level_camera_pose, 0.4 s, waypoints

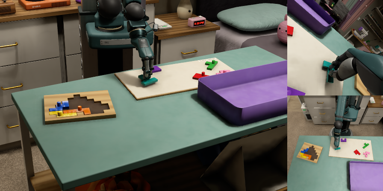R 19 667 1493, 0 100 0, 30 0 -96, 4, tips 15 36 124, 24 54 126, 6 57 125. Camera 712, 1 45 89, 100 -1 0
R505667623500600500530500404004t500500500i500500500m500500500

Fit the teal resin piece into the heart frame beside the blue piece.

R492659614500600500519500402000t501505498i499496499m500497498
